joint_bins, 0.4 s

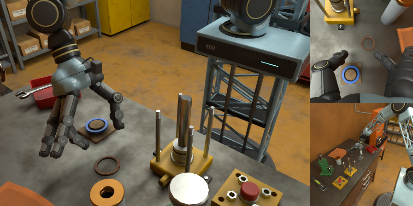R joints 35 36 20 107 30 48 -35, 687 -66 957, 11 54 -83, 99 -11 5, 76, tips 0 -51 176, 30 122 160, 0 48 178, -30 125 157. Torso joints 490. Base. Camera 1010 342 1398, -65 -49 -58, -61 79 0

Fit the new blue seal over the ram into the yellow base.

154 143 123 118 148 174 93 128 128 128 128 128 128 128 128 128 128 128 128 128 128 128 128 128
